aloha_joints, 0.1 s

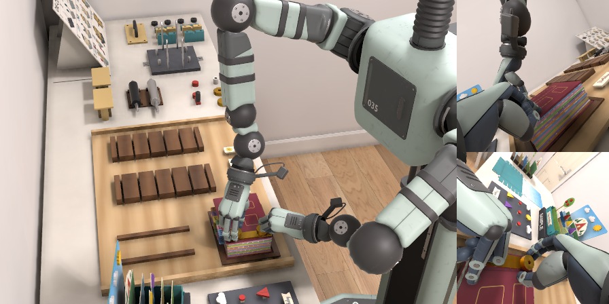R joints 114 11 14 121 -11 31 -52, 422 -93 84, 0 -1 -100, 76 64 -1, 31, tips 12 17 105, 20 61 105, 5 61 106, -8 34 56. L joints 66 10 29 108 -73 39 -105, 343 -89 71, 20 -62 -75, -74 41 -53, 0, tips 18 -37 68, 14 -42 105, 5 -36 63, -8 -34 56. Torso joints 813. Base. Camera 905 812 1087, -36 -71 -60, -89 45 1
[1.156, 0.172, 0.501, 1.883, -1.266, 0.687, -1.828, 0.00, 0.018, -0.037, 0.068, 0.014, -0.042, 0.105, 0.005, -0.036, 0.063, -0.008, -0.034, 0.056, 1.995, 0.184, 0.236, 2.107, -0.192, 0.548, -0.904, 0.39, 0.012, 0.017, 0.105, 0.020, 0.061, 0.105, 0.005, 0.061, 0.106, -0.008, 0.034, 0.056, 0.813, 0.000, 0.000, 0.000]

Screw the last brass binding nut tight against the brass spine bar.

[1.155, 0.171, 0.501, 1.880, -1.263, 0.687, -1.824, 0.00, 0.019, -0.037, 0.068, 0.013, -0.045, 0.105, 0.005, -0.036, 0.063, -0.008, -0.034, 0.056, 1.988, 0.207, 0.142, 1.976, -0.410, 0.171, -1.326, 0.39, 0.012, 0.017, 0.104, 0.020, 0.061, 0.105, 0.005, 0.061, 0.106, -0.008, 0.034, 0.056, 0.813, 0.000, 0.000, 0.000]
